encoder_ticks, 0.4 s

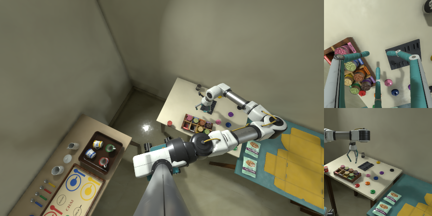R joints 78 95 -100 110 -97 69 -71, 327 -466 102, -1 0 -100, -4 -100 0, 62, tips 0 -37 199, 32 19 199, -32 19 199. Torso joints 442. Base. Camera 31 -26 1141, 35 -9 -93, -25 -97 -1
2936,3125,914,3300,945,2838,1236,62,0,-37,199,32,19,199,-32,19,199,442,0,0,2048

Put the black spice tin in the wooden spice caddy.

2949,2985,935,3073,999,2856,871,62,0,-37,199,33,19,199,-33,20,199,443,0,0,2048
